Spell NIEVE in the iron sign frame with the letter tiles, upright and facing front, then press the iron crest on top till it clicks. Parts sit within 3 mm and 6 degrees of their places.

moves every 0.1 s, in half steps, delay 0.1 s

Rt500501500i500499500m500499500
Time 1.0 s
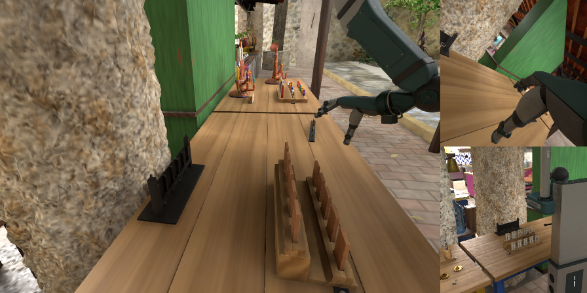C525 R582563413471588538453452574096t515488623i521606624m504606625e579467425

R495494506t500512501i500488501m500488500
R487486515t500511501i500487501
R476470532495498496500t500514501i500487501m500488500
R463454547489498491500t500513500i500488500m500488500
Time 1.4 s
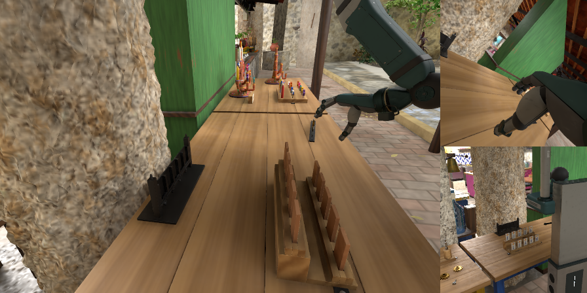C525 R580560416472588537453454575079t515500624i521592626m504595625e578460426

R453438560482498485500t500513500i500489500m500488500
R449426567475496480500t500512500i500490500m500488500
R452416564472496477500t500512500i500489500m500488500
R456408557472496477500t500510500i500488500m500488500
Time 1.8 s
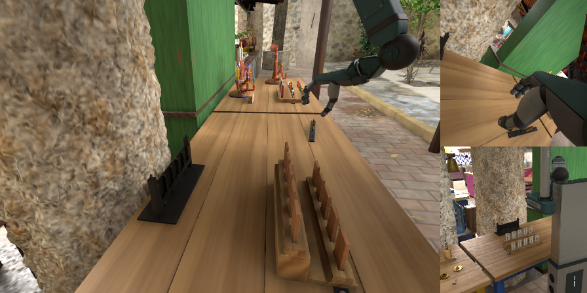C525 R570546429483596522446472579050t515515625i521579626m504580625e579421423

R462400549475498480500t500509500i500495500m500489500
R466394544482498485500t500502500i500494500m500495500
R472394537488498490500t500503500m500497500
R479394529t500503499i500496499m500498499
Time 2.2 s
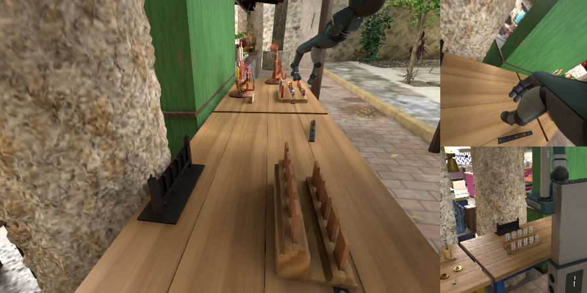C525 R563525438494599508442490581034t515522625i521570626m504570625e590387407

R485404521t501515496i500490497m500494498
R489420514t500505499i500496499m500498499
R492442509t501511497i500493498m500496499
R495460506t499493502i500506501m500503501
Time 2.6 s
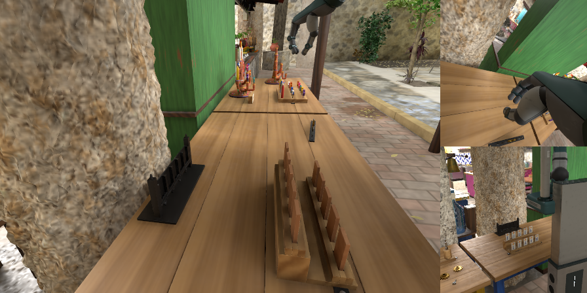C525 R561508441494600508442491581019t516531622i521563624m504566624e599374394

R497478503i500506501
hold
Ri500502501
hold
hold
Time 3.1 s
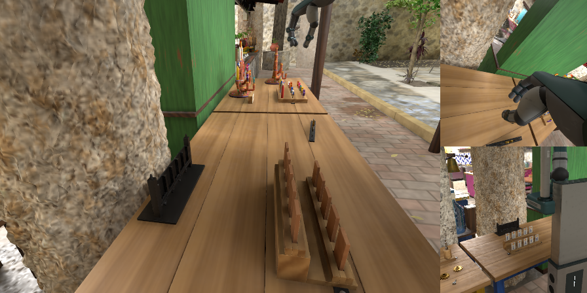C525 R560505442495600508442491581030t515524624i521569625m504569625e601372391

R500504500
R500512500e500514500
R499526502e501528498
R500538500e501540498
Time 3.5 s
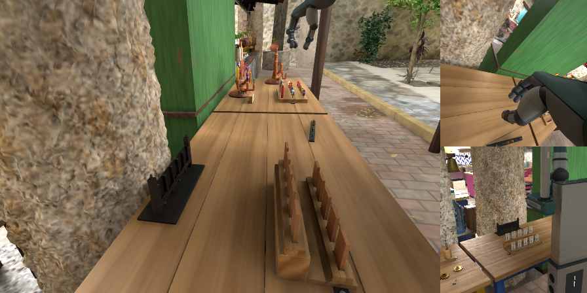C525 R560508442495600508442491581030t515524624i521569625m504569625e601375392

R500548500e496546505
R500552500e495550509
R502552501e495548506
R500546500e499546502
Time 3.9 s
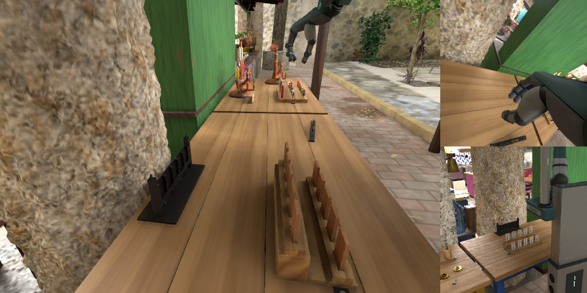C525 R560518442495600508442491581030t515524624i521569625m504569625e600385393

R500542500e501544498
R500540500e501542498
R500542500e500542500
R500542500e500542500
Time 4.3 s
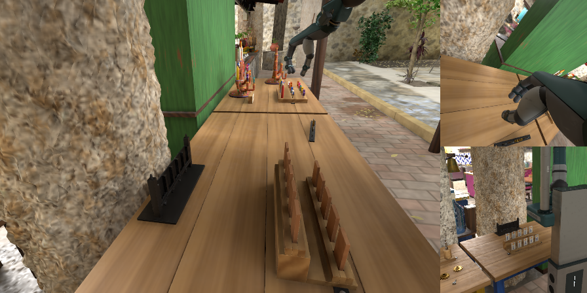C525 R560527442495600508442491581030t515524624i521569625m504569625e600394393

R500540500e501542498
R500540500e501542498
R500542500e500542500
R500542500e500542500
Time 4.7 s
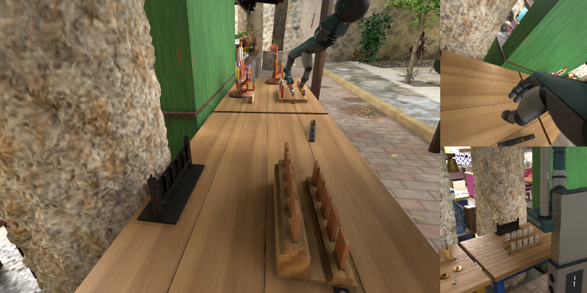C525 R560536442495600508442491581030t515524624i521569625m504569625e600403393

R500538500e503540497
R500530500e508534491
R500518500e508522491
hold
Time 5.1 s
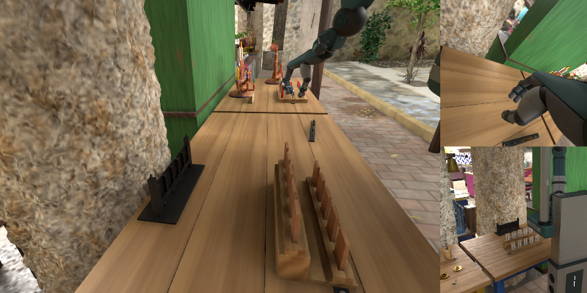C525 R560542442494600508442491581030t515524624i521569625m504569625e601410391

hold
hold
hold
R500500500
B496500503
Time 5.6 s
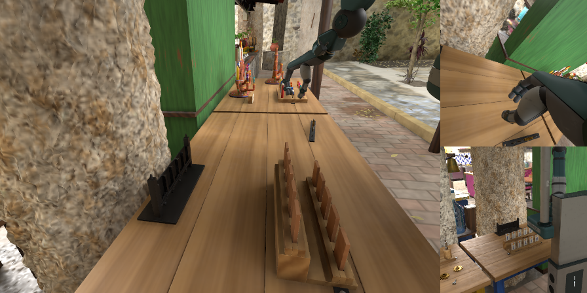C525 R560542442495600508442491581030t515524624i521569625m504569625e601410391

B485500513
B469499526
B455498538
B446498544
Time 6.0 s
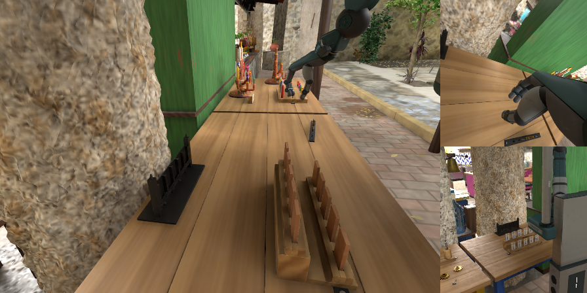C525 R563543435494600507438491578030t515524624i521569625m504569625e609410384

R501500499 B444498545
B448498543
B457499536
B472499523
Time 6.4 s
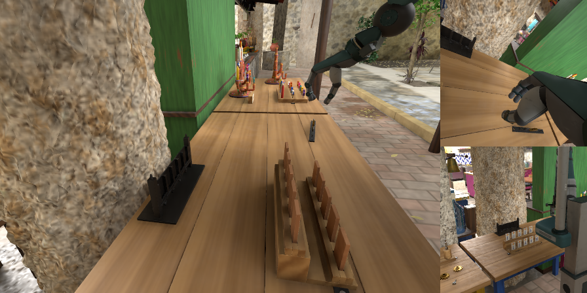C525 R575542416493600506429491569030t515524624i521569625m504569625e625410373

B488500511
R495502504 B498500510
B499500521
R502500499 B498500538
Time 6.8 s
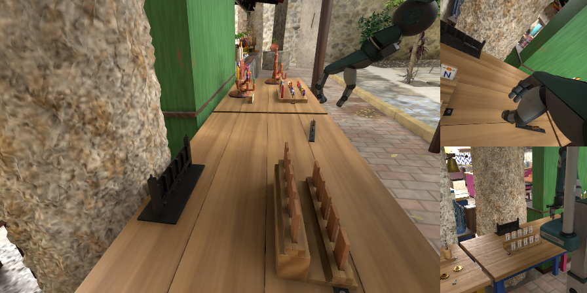C525 R576543412493600506426491566030t515524624i521569625m504569625e627410371

R505498496 B497500553
R500500497 B496500563
B495499570
R499500498 B495499574
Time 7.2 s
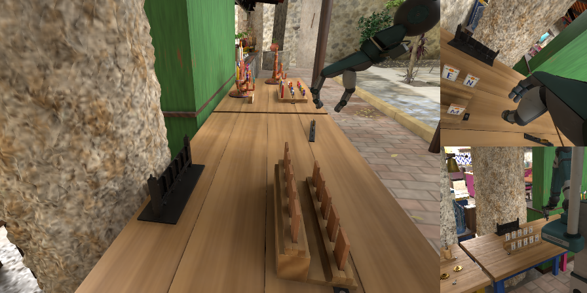C525 R568543395492600505416491554030t515524624i521569625m504569625e624410362

B495499574
B495499571
B496499564
B497500554
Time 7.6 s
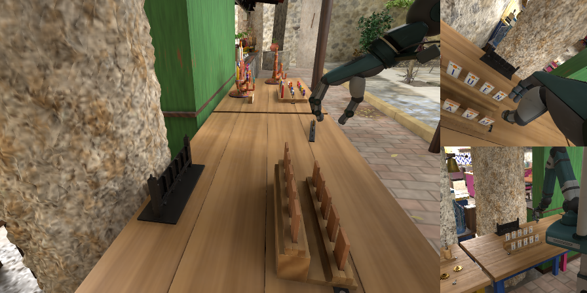C525 R561543371491600503407491535030t515524624i521569625m504569625e623410351

R501500502 B497500541
B498500526
B499500512
R498500502
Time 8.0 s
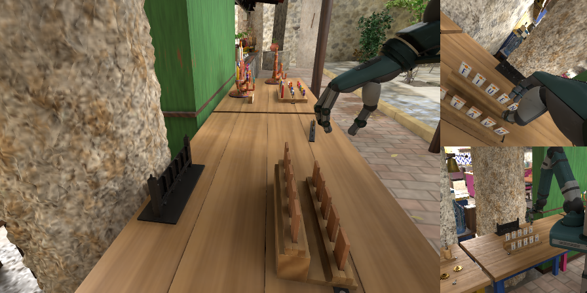C525 R559542359491600502404491525030t515524624i521569625m504569625e623410347

hold
R500500500
hold
hold
hold
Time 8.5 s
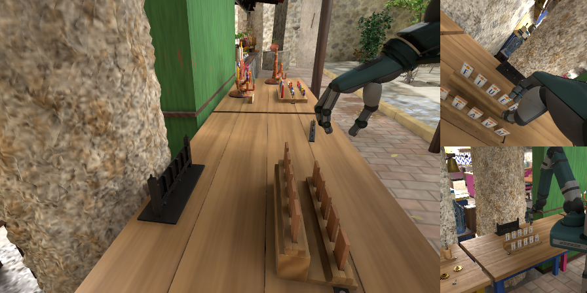C525 R559543359491600502404491525030t515524624i521569625m504569625e623410347

E492501
E468503
E434506
E402509
E383511
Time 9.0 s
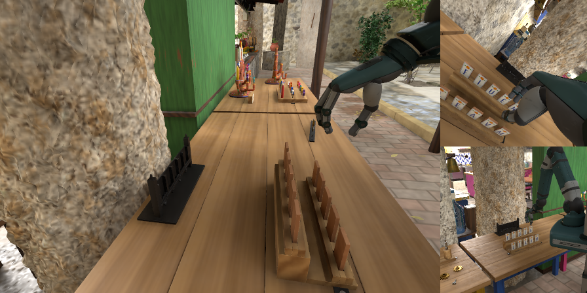C525 R559543359491600502404491525030t515524624i521569625m504569625e623410347

E381512
E399510
E432507
hold
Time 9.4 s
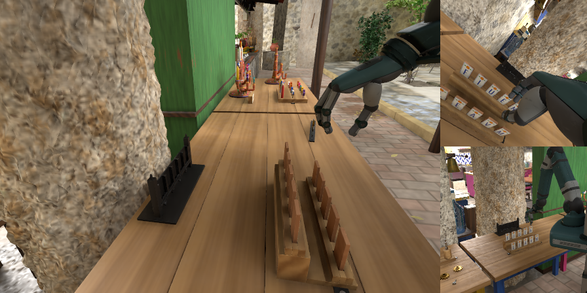C525 R559543359491600502404491525030t515524624i521569625m504569625e623410347

hold
hold
hold
hold
hold
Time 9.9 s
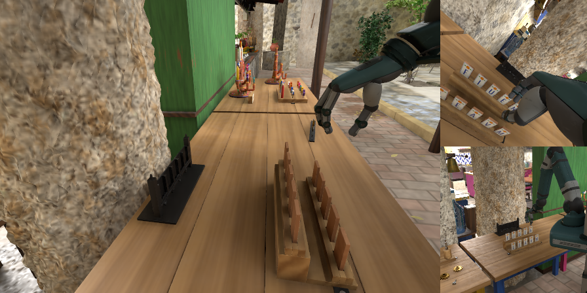C525 R559543359491600502404491525030t515524624i521569625m504569625e623410347

R492504509500502500500t501497500i500503500m500503500
R483508525503502500500
R467516543508498499500
R456524560513494497500t500499500
R449528569518490497500
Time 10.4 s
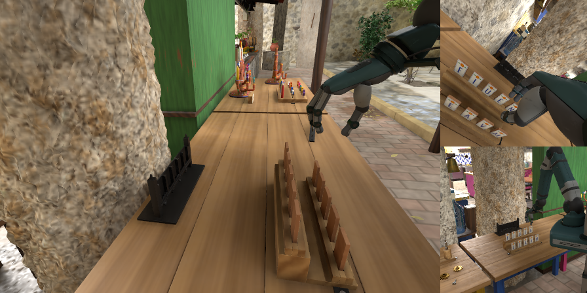C525 R554545365492599506403490524035t515522624i521572625m504572625e618414350

R446528572519490495500
R453526567515492497500
R462520556510498498500
R473514540
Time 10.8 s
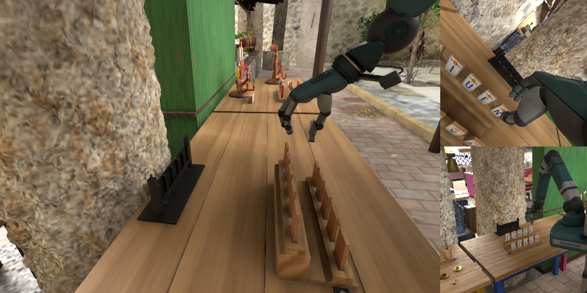C525 R544551380494598517402491517035t515521624i521572625m504572625e610421357

R483508525502502501500
R493504512
hold
hold
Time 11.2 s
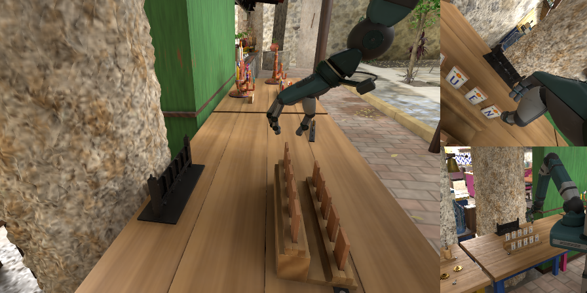C525 R541552384494598518402491518035t515521624i521572625m504572625e609423359

hold
hold
R502512501t500505500i500495500m500496500
R502526501
R499544502503498500500t500505500i500495500m500496500
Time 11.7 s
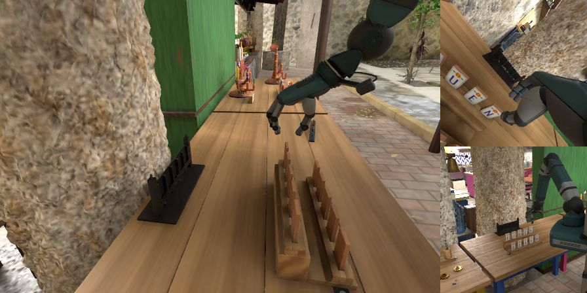C525 R541554384494598518402491518031t515523624i521570625m504570625e607425359

R497552500503496500500t500504500i500495500m500496500
R501546498t500504500i500495500m500496500
R501530498t500504500i500495500m500496500
R500514500t500504500i500494500m500495500
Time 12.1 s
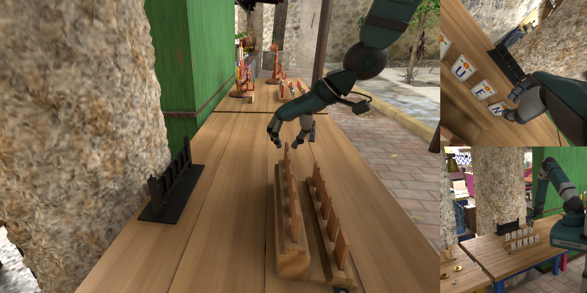C525 R541563384494598520402491517021t516529624i521564626m504565625e602432361

R500504500t500504500i500494500m500496500
Rt499504500i500494500m500495500
Rt499504500i500494500m500495500
Rt500504500i500494500m500495500
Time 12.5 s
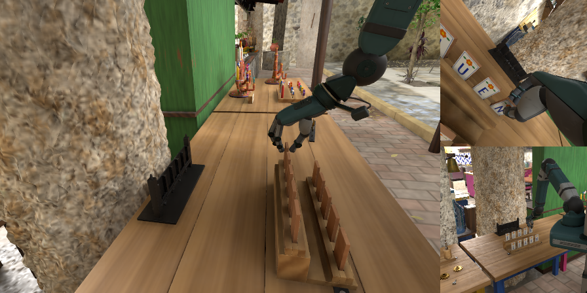C525 R541564384494598520402491517010t515533624i521557626m504560625e602432362

Rt500504500i500494499m500495500
Rt500499500i500498499m500495500
Rm500495500
Rt500504499i500497499m500500499
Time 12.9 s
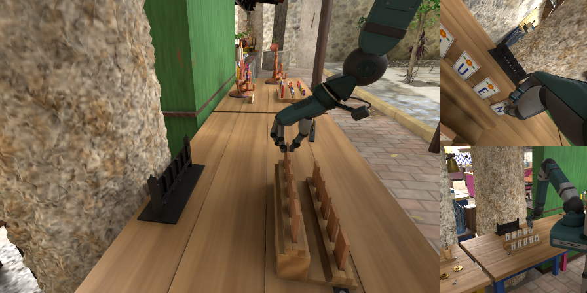C525 R541564384494598520402491517005t515534625i521553626m504554625e602432361

Rt501512497i499493498m500500499
Rt502518495i499490497m500498499
Rt502518494i499488496m500496498
R500502500i499487495m500494497
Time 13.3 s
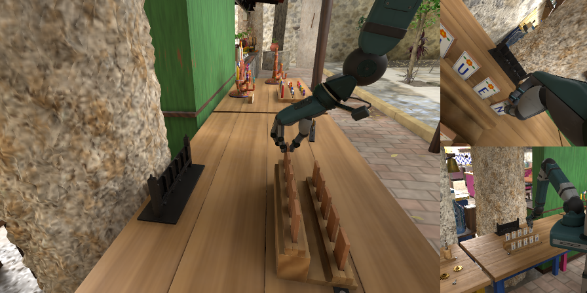C525 R541564384494598520402491517002t515537624i521553626m504555625e602432361

hold
hold
R500492500502498501500m501495498
R500482500
R500462500
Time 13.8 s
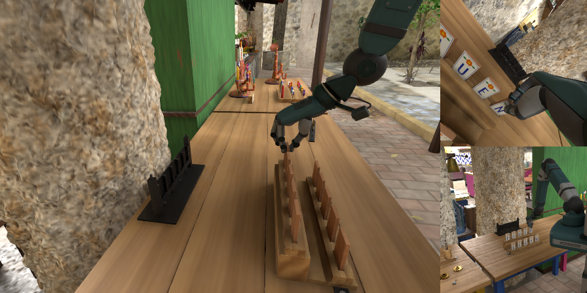C525 R541563384494598520402490516002t515536624i522552626m504554625e602431361

R502444501
R502426507500502500500
R504418521500504497500
R507430552500510497500
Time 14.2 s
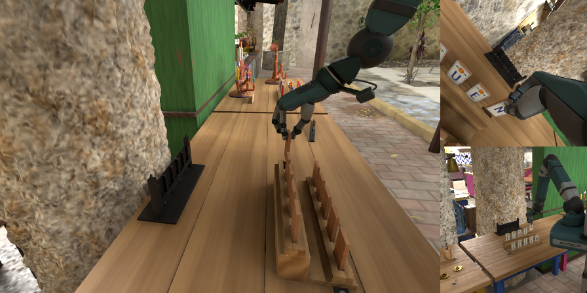C525 R541551385493598521402490517002t515536624i522552626m505554625e611421358

R511452581500516500500
R515476602500520500500
R518492610500522500500
R520500612500522500500
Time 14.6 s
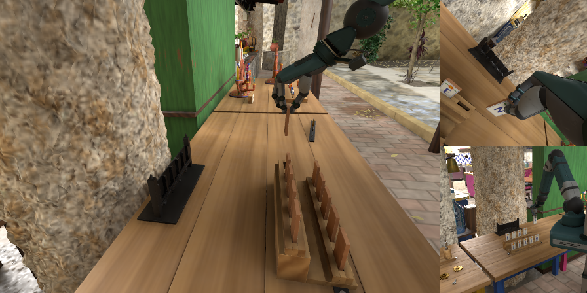C525 R543542402497598521405491528002t515536624i522552626m505554625e616419364

R520500612500522500500
R520500612500520500500
R520500615502520501500
R520500615502520501500
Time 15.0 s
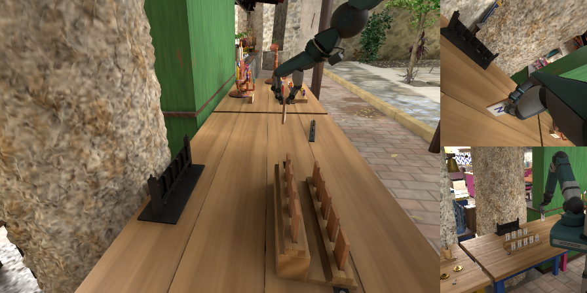C525 R547542425500598521410491543002t515536624i522552626m505554625e618423374

R521498613500518500500
R520498612500518500500
R520500612502518501500
R520500612502516501500
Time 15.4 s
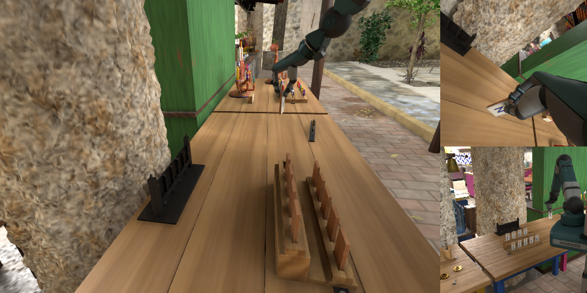C525 R551542448502598520417491554002t515536624i522552626m505554625e619430383

R520500612502516501500
R520498612502516501500
R521498610502514501500
R519500606500512500500
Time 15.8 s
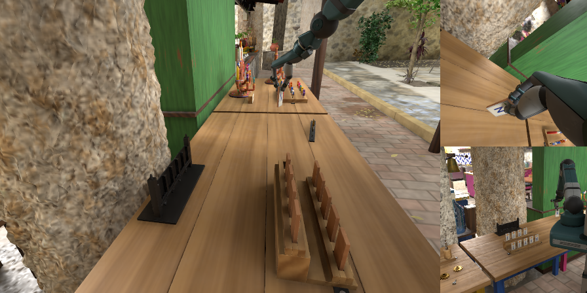C525 R555542471504598520423491564002t515536624i522552626m505554625e620438393

R516500601500512500500
R515500587502510501500
R514498568502508501500
R511498547
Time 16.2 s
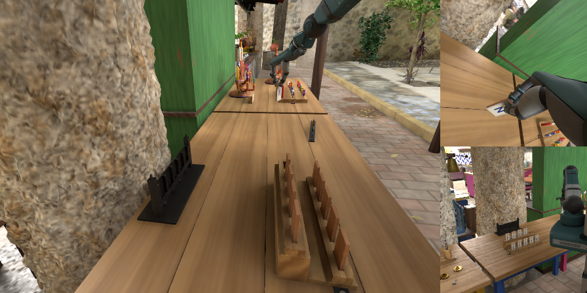C525 R558543491506598519429491570002t515536624i522552626m505554625e621449401

R506500531502502501500
hold
R502498504
hold
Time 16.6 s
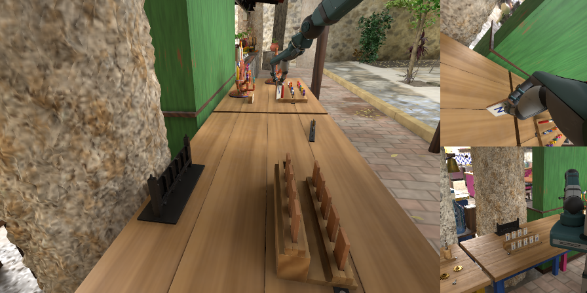C525 R559543496506598519430491571002t515536624i522552626m505554625e622452403

hold
R500500500500500500500
hold
B500500501
B499500507
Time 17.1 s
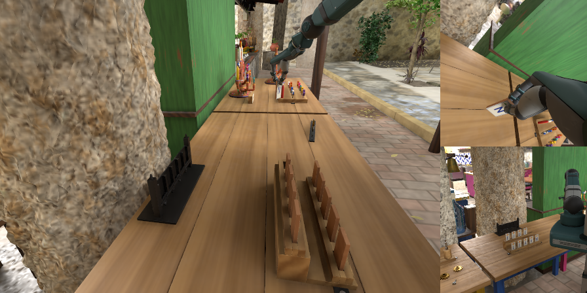C525 R559542496506598519430490571002t515536624i522552626m505554625e622452403

B497500519
R498500499 B494500534
Rt503516494 B492500547
R500498497 B490499558
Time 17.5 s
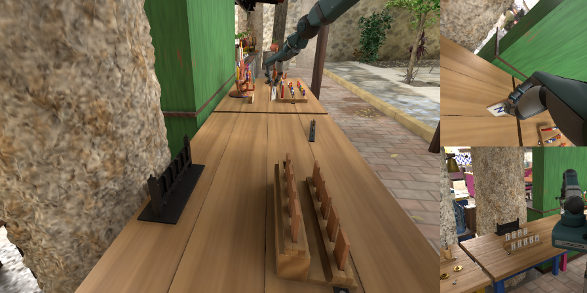C525 R548542486504598520424490565002t515536624i522552626m505554625e618452398

R499498499 B488499567
B487499572
R500500500 B487499576
B487499577
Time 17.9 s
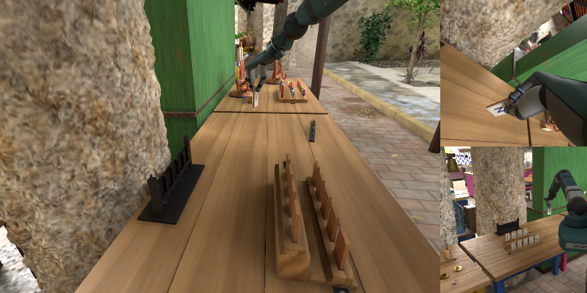C525 R525542458500598520413490548002t515536624i522552626m505554625e612452387

B487499576
B487499571
B489499564
B491499553
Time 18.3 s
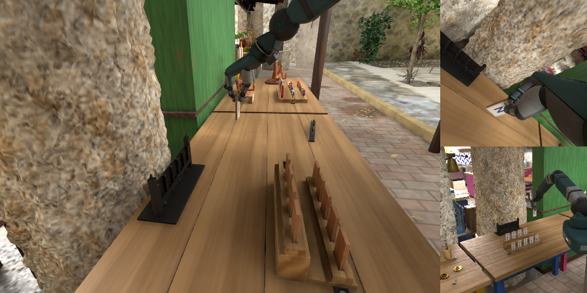C525 R509542426496598520405490528002t515536624i522552626m505554625e609452374

B493500542
R500500500 B495500529
B497500516
R501500504 B503500505
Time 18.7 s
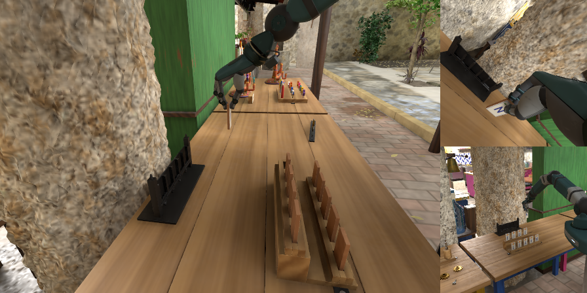C525 R504542411494598519402490519002t515536624i522552626m505554625e609452368

R501500502 B514500499
B527500497
B540500497
B551500497
